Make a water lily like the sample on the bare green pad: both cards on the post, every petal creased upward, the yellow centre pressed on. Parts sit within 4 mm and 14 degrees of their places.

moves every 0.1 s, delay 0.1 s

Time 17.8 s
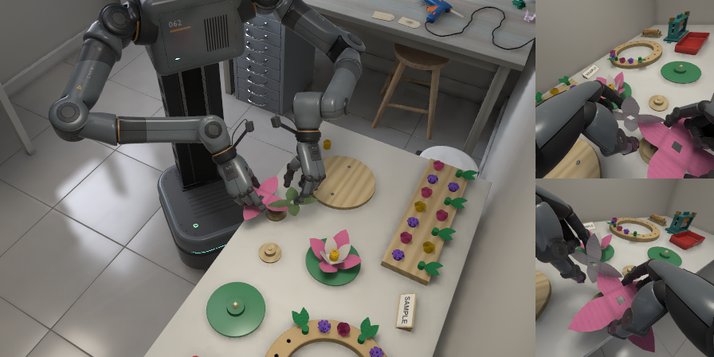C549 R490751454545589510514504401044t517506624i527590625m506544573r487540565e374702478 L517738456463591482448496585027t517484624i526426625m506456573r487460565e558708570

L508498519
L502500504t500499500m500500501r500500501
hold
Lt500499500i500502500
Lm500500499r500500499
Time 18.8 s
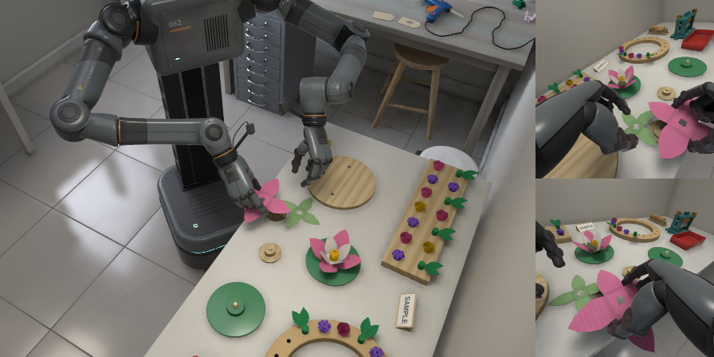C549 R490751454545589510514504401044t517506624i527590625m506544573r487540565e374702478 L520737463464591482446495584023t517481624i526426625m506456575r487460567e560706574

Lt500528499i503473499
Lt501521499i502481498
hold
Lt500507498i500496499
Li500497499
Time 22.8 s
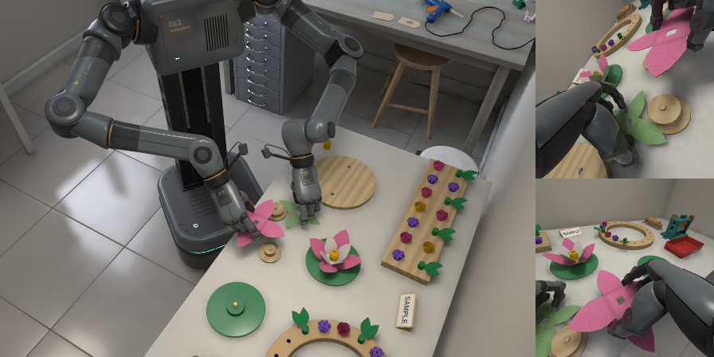C549 R486750434545589510514504401044t517506624i527590625m506544573r487540565e373697476 L521763453501600497470504595029t518485608i527422609m506456575r487460567e553709559

L500503500
L500503500
L500503500
L500503500
L500503501
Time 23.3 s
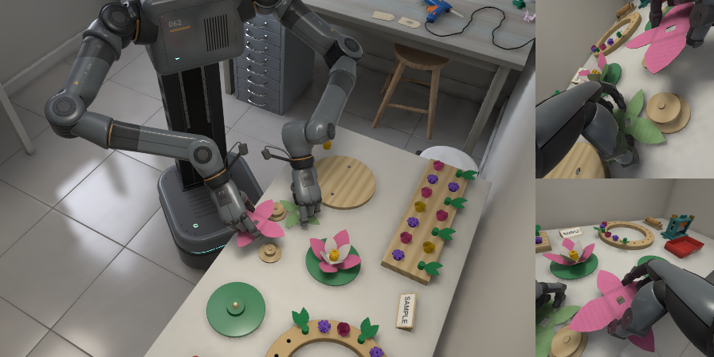C549 R486750434545589510514504401044t517506624i527590625m506544573r487540565e373697476 L521764453501600497470504595029t518485608i527422609m506456575r487460567e552710558

L500502501
L500500500t500501500
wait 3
Lt499501500
hold
hold
L500499500
L500497500t500503502i500498502
L500496500t500504504i500497504
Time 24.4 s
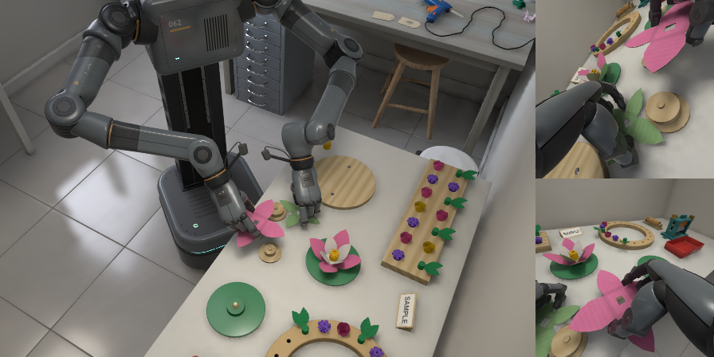C549 R486750434545589510514504401044t517506624i527590625m506544573r487540565e373697476 L521764453501600497470503595031t517486608i527421610m506456575r487460567e552710558

L500497500t500502503i500498503
L500498500
hold
hold
L500501500
L501502500501500500500t501497496i500503496
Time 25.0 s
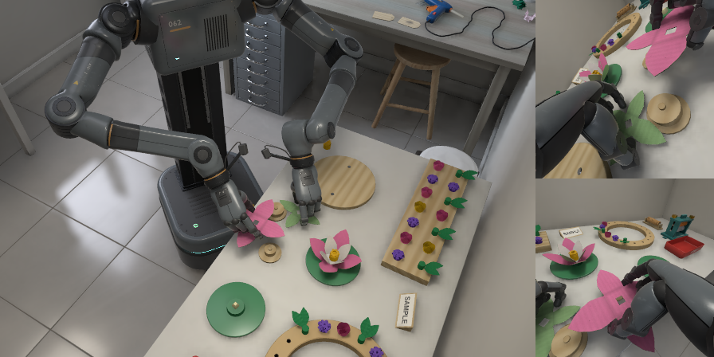C549 R486750434545589510514504401044t517506624i527590625m506544573r487540565e373697476 L521763453501600497470504595034t517488611i527419613m506456575r487460567e553709558

L501504500t501497500i500503500m500500499r500500499
L500504500t500498498i500502498
Lt500499500
L500503500t500497499i500502498m500500499r500500499
L500503500i500502499m500500497r500500497
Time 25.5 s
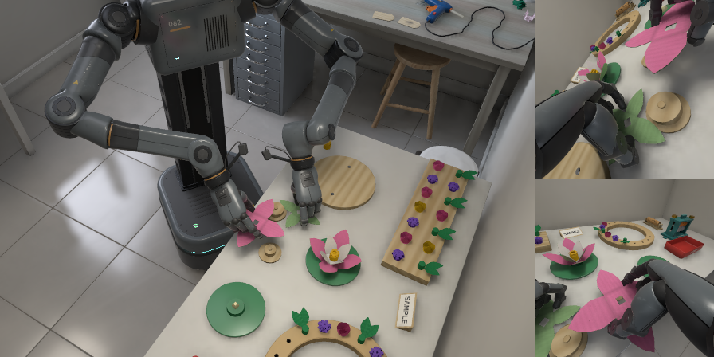C549 R486750434545589510514504401044t517506624i527590625m506544573r487540565e373697476 L521765453501600497470503595030t517486609i527422610m506456574r487460566e552710558

hold
Lt500496499i500504499m500500497r500500497
Lm500500497r500500497
Lt500496499m500500497
Li500502499m500500497r500499498
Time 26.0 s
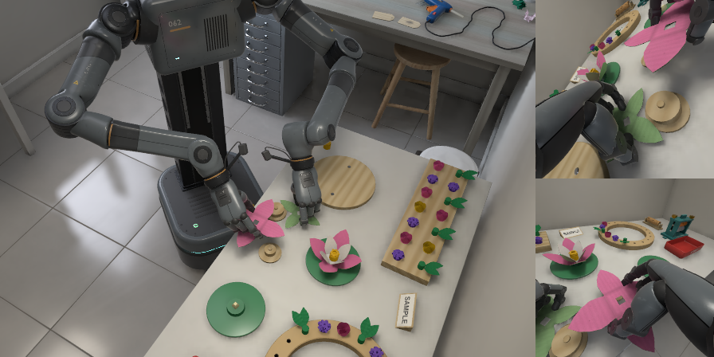C549 R486750434545589510514504401044t517506624i527590625m506544573r487540565e373697476 L521765453501600498470503595024t517482607i526426609m506456570r487460562e552710558

hold
Li500503499r500499499
Lt501497500
hold
hold
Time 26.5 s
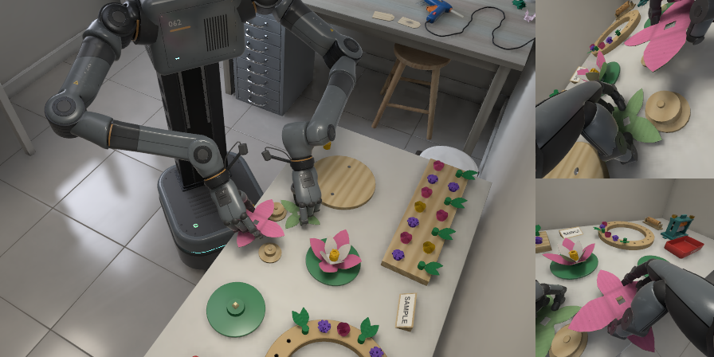C549 R486750434545589510514504401044t517506624i527590625m506544573r487540565e373697476 L521765453501600498470503595023t517481607i526427608m506456567r487458560e552710558

hold
hold
hold
hold
hold
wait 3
